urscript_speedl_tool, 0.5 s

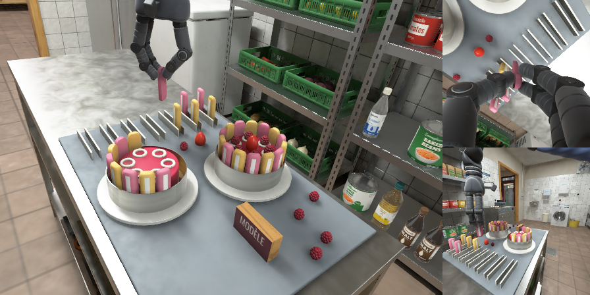R -112 250 677, -4 100 1, -97 -4 22, 4, tips 0 -13 176, 15 12 178, -15 14 178. Base. Camera 434, 5 55 83, 100 -9 0

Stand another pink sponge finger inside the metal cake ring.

speedl(in_tool([0.173, -0.039, -0.014, 0.01, -0.07, 1.63]), a=5)
rq_move(255)
set_thumb([0.000, 0.000, 0.000])
set_index([0.000, 0.000, 0.000])
set_middle([0.000, 0.000, 0.000])
set_base([0.000, 0.000, 0.000])
